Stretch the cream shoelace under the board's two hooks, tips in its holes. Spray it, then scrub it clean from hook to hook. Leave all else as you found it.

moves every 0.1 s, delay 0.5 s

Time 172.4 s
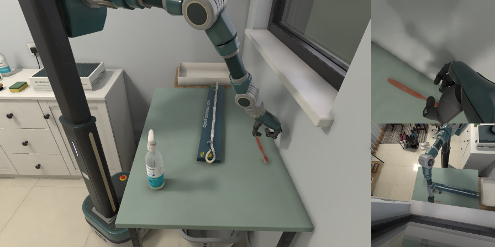C535 R578640426500600500600500496016t517525607i517569608m506543574r490540566l479539560e510521421

hold
hold
R499504501
R500512502499499500500
R500518502499498500500
R500519503
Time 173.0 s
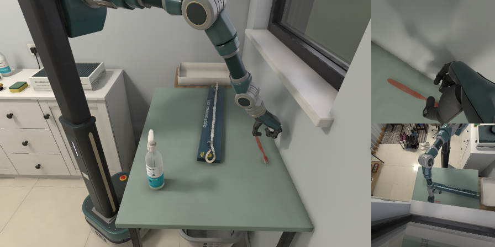C535 R578640426500600500600500496016t517525607i517569608m506543574r490540566l479539560e510521421

R498518501500499500500
R498515502
R498513500
R498512502
R498511501
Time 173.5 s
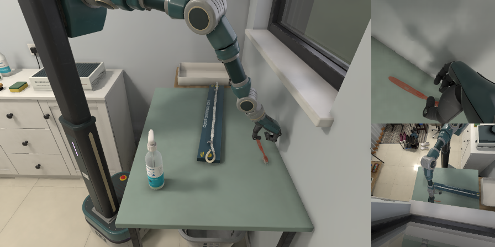C535 R579647427500600500600500498016t517525607i517569608m506543574r490540566l479539560e512528425

R498510501
R498506501
hold
hold
hold
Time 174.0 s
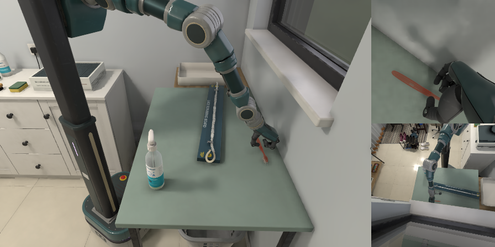C535 R579655427499600500600501499016t517525607i517569608m506543574r490540566l479539560e510537426

R498499501
R498501501
R498503501
R498503502
R498503502
R498503502
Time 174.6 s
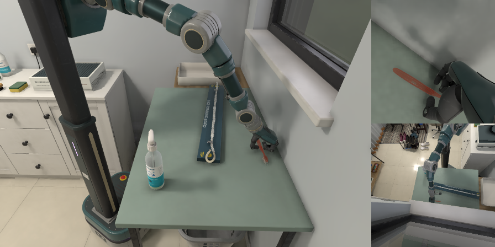C535 R579657427500600500600500499016t517525607i517569608m506543574r490540566l479539560e509540426

R498503502
R498498501
hold
hold
R498498502
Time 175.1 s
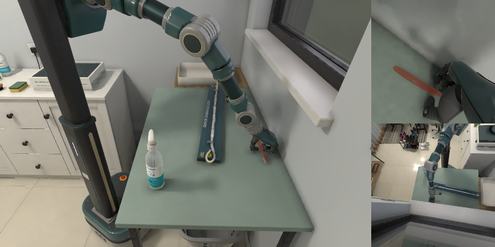C535 R579659427500600500600500499016t517525607i517569607m506543574r490540566l479539560e508543426

hold
hold
Rt500502500i500499501
Rt500505500i500495501
Ri500495500
Ri501495500
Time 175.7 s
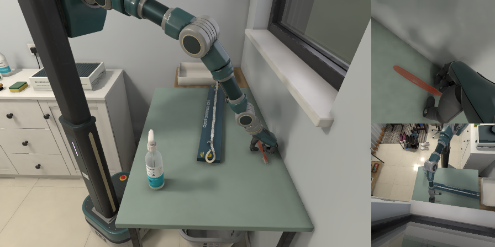C535 R579659427500600500600500499016t517525607i517569607m506543574r490540566l479539560e508543426

Rt500502500i501495500
Ri501495500
Rt500502500i500495500
Rt500503500i500495500
Rt500504500i500495500
Rt500501500i500499500
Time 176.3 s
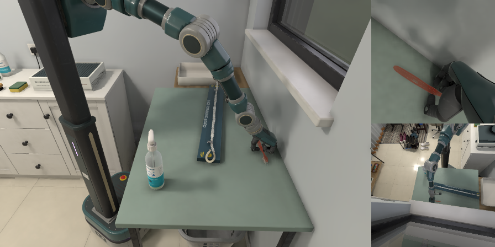C535 R579659427500600500600500499008t517530607i518563608m506543574r490540566l479539560e508543426

R498499502t500501498i500498498m500500499r500500499l500500499
Rt501504497i501495497m500500497r500500497l500500497
Rt501507496i502493496l501500497
R498499502m500500497r500500497
Rt500507497i501493497m500500497r500500497l501501497
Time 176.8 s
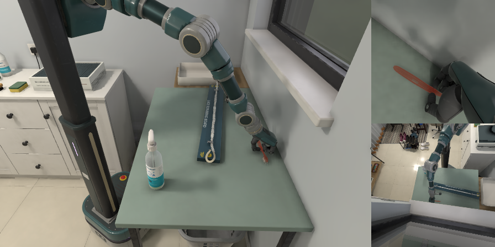C535 R579659427500600500600500499002t517533607i518557609m506543574r490540566l479539560e508543426

R498500502m500500497
Rm500500497r500500497
Ri501493497m500500497r500500497l500500498
hold
Rm500500497r500501497l500500498
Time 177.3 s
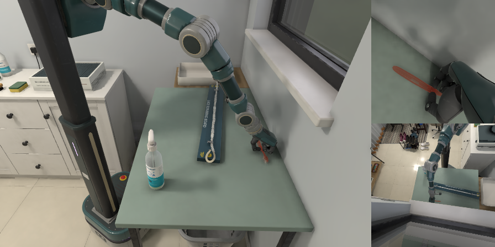C535 R579659427500600500600500499001t518534606i519556607m506543570r490540563l479539556e508543426

R498499501
hold
Rt501506497m500501498r499501499l500501499
hold
hold
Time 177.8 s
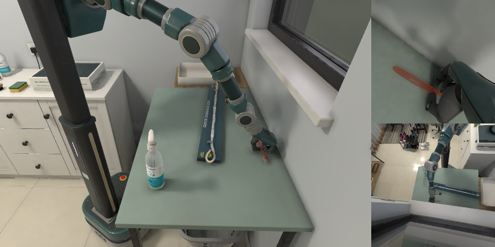C535 R579659427500600500600500499001t518534606i519556607m506543566r490540559l479540553e508543426

R498493502t501508496i502491495m500501500r500502499l500501499
R498488502t501512494i502488493
R499480502i502487493
R498476503t501514493i501487492
R499469502t502514493i499487492e501474488
R498468502
R498477501
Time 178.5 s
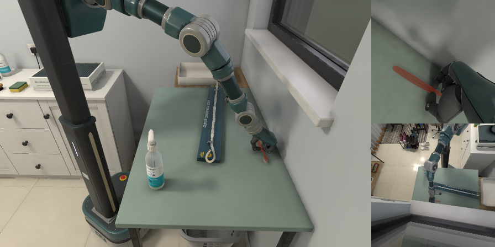C535 R579657427500600500600500498001t518535606i520556607m506545563r490543556l478542551e509540426

R499490502501499500500
hold
hold
hold
hold
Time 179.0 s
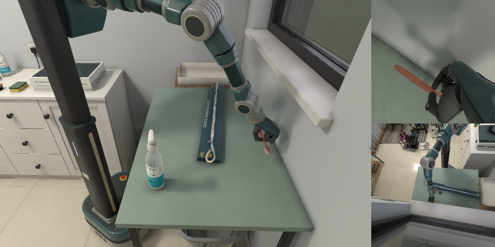C535 R579644427500600500600500498000t518535606i519555608m506545563r490543556l478542551e509527421

hold
R499499501
hold
hold
R499499501
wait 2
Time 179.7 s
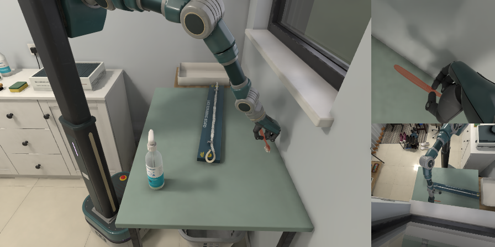C535 R579645427500600500600500499000t518535606i519555608m506545563r490543556l478542551e509527420

R496490508500498498500
R492484516501495497500
R486485529502491494500
R480491540503488492500
R477494550504485490500
R477495552504484490500
R476496552504484490500
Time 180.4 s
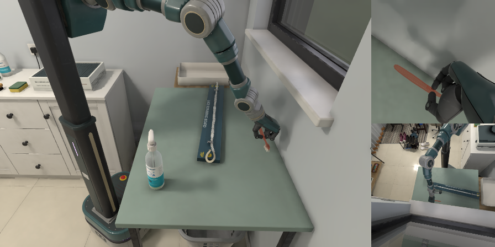C535 R578642430502600501600498502000t518535606i519555608m506545563r490543556l478542551e509524419

R476496551504484490500
R476495550504484490500
R476496550504484490500
R476496550504484490500
R477496550504484491500
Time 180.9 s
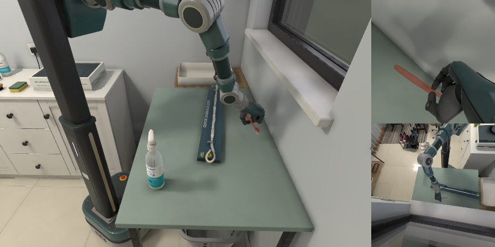C535 R568638454517598508595481526000t518535607i519555608m506545563r490543556l478542551e508523418

R477497551503484495500
R479500550501484500500e504511512
R481502547500484506500e505507513
R483503543498485511500
R484503541497486513500
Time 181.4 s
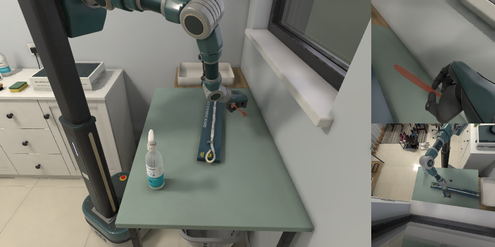C535 R557636480530593521579463549000t518535607i519555608m506545563r490543556l478542551e509528421

R484503541497486513500
R484503541497486513500
R483503541496486513500
R483503542496486513500
R483503543497486513500
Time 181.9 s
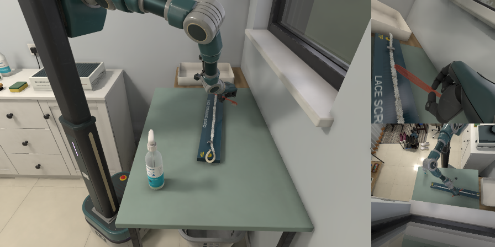C535 R548638504513596526566472570000t518535607i519555608m506545563r490543556l478542551e512533427

R483503543497486512500
R483503542497486512500
R483503542497487512500
R483505540497487512500
R486503534497489510500
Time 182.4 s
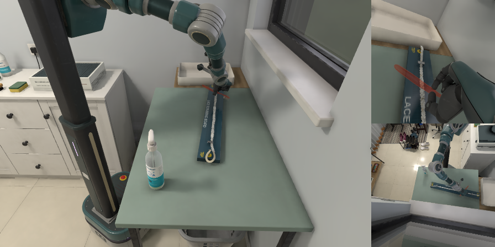C535 R540640526485597520550491586001t518535607i519555608m506545563r490543556l478542551e514539440

R489502526498491508500
R493500514499495505500
hold
hold
hold
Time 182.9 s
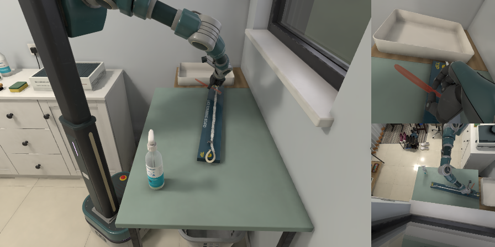C535 R532643546461592508529504595001t518535607i519555608m506545563r490543556l478542551e514550460

hold
hold
R498500500
R498500499
hold
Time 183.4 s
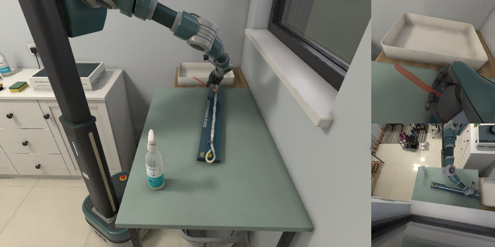C535 R530643549457590505525506597001t518535607i519555608m506545563r490543556l478542551e513552465

hold
hold
R498509500
R498518500
R497522500
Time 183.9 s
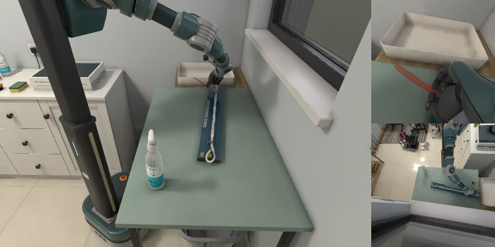C535 R530643549457590505525506597001t518535607i519555608m506545563r490543556l478542551e513552465

R497518501
R498511504
R499505504
R498502495t500513493i503486490
R496501483
R495501471
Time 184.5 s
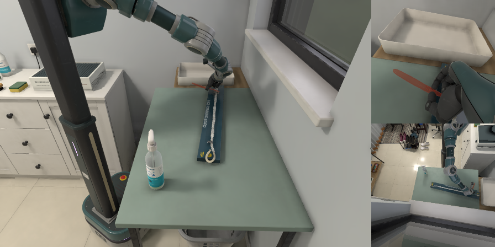C535 R530650550457590505525506597001t518535607i519555608m506545563r490543556l478542551e509558469

R495499465
R493499463
R492499463
R493499464
R493500464
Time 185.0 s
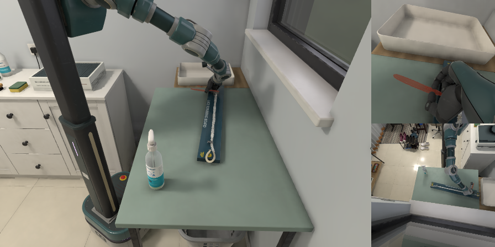C535 R529652547458590505525506597001t518534607i519555608m506545563r490543556l478542551e510558465

R493500465
R493499464
R493499464
R493499464
R492499465
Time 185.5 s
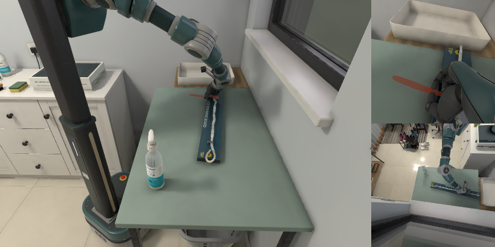C535 R526652529458590505525506597001t518534607i519555608m506545563r490543556l478542551e511553449

R493499465500500500500
R493499464
R494499465
R493499465
R493499466
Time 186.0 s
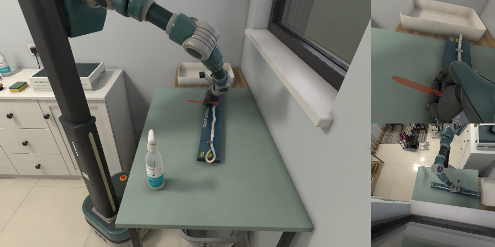C535 R523652511458590505525506597001t518534607i519555608m506545563r490543556l478542551e510548436

R494499465
R494500466
R494499466
R494499466
R494499465
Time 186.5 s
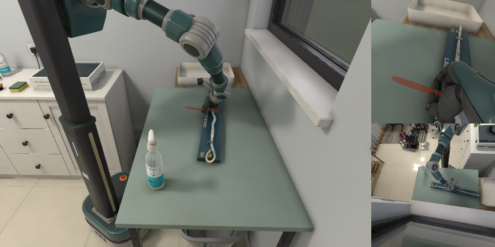C535 R520652493458591505525506597001t517534607i519555608m506545563r490543556l478542551e508543426

R494500465
R493500466t502515492
R494499466
R494499466
R494499466
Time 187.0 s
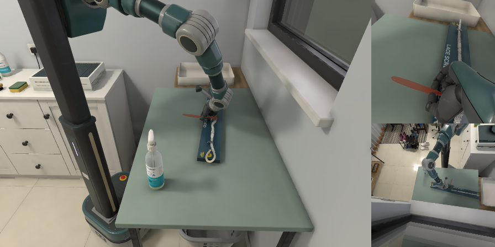C535 R518652474458590505525506597001t517534607i519555608m506545563r490543556l478542551e506537419

R494499466
R494499466
R493500467
R493500468
R494499474
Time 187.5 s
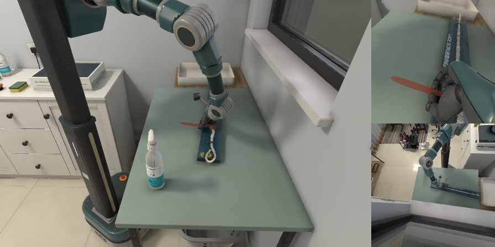C535 R515652458457590505525507597001t517534607i519555608m506545563r490543556l478542551e505533415

R496497482
R499489494
R502481505500500500500
R505480520
R505485534
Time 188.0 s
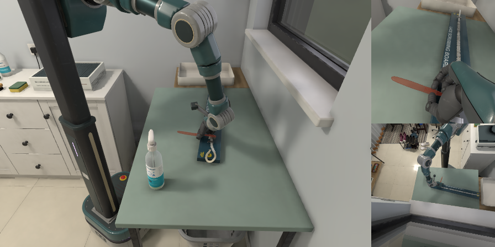C535 R512652441457590505525507597001t517534607i519555608m506545563r490543556l478542551e504531413

R506491550
R507494560
R507495565
R507496566
R507496566
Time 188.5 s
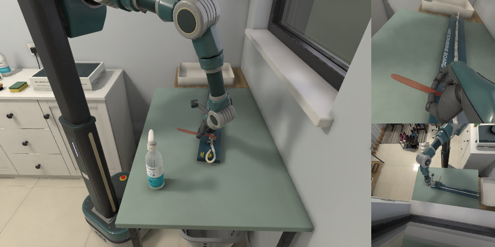C535 R513646443457590505525507597001t517534607i519555608m506545563r490543556l478542551e506524414

R508496566
R508497566
R508499566
R509501565
R510502565
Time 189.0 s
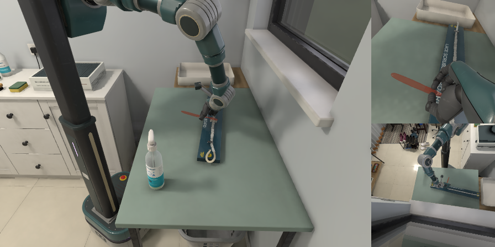C535 R518643474457590505525506597001t518534607i519555608m506545563r490543556l478542551e507530417

R509503565
R509503565
R509503564
R509503562t503515491i502487491
R507503553
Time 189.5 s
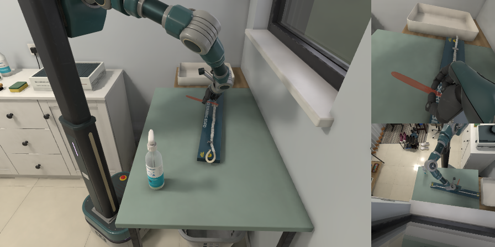C535 R523642508457590505525506597001t518534607i519555608m506545563r490543556l478542551e510545432

R505502541
R502500522
R499499507500500500500
hold
hold
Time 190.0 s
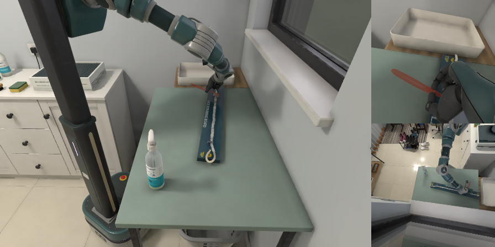C535 R529644541457590505525506597001t518534607i520555608m506545563r490543556l478542551e511556458

hold
hold
R498508500
R497516500
R495518500
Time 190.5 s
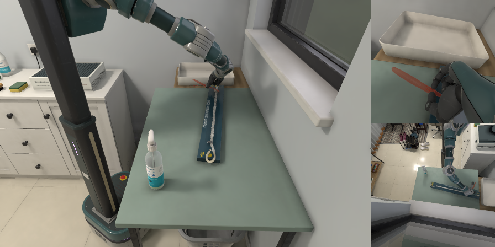C535 R530645549457590505525506597001t518534607i520555608m506545563r490543556l478542551e510557464

R496514502
R498509505
R498504505
R498502494
R497501481
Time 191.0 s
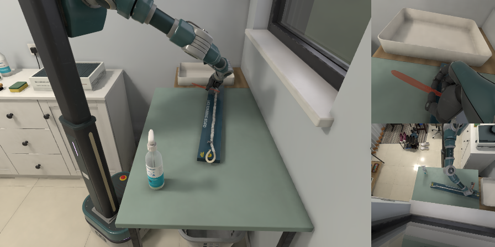C535 R530650549457590505525506597001t519534607i520555608m506545563r490543556l478542551e508561467

R495500470
R495500464
R493499463
R492499464
R492499465
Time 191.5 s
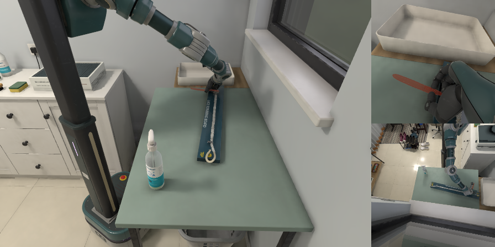C535 R529652549458590505524506597001t519534607i520556608m506545563r490543556l478542551e507562466

R493499465
R493499464
R493499464500500500500
R493499465
R493499465
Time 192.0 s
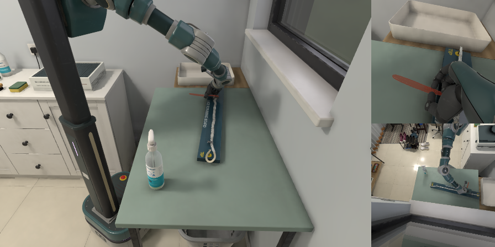C535 R526652531458590505525506597001t519534607i520556608m506545563r490543556l478542551e508558450

R493499465
R494499465
R494499466
R494499466t501514492
R493499465
